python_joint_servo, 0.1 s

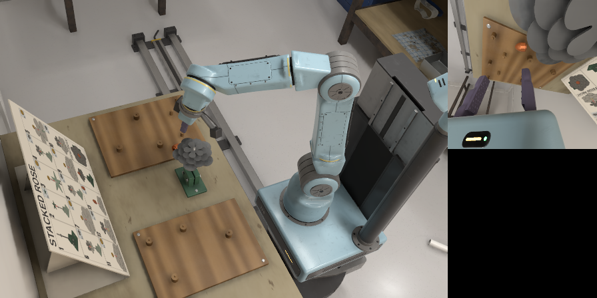R joints 23 3 -3 105 -26 74 9, 425 -191 123, 10 -14 -98, 81 59 0, 59. Torso joints 290. Camera 799 595 1166, -34 -52 -79, -90 41 11
arm.servo_j([0.399, 0.058, -0.046, 1.825, -0.455, 1.300, 0.165])
arm.gripper.move(0.059)
torso.move(0.290)

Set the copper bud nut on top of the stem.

arm.servo_j([0.422, 0.034, -0.049, 1.893, -0.362, 1.140, -0.089])
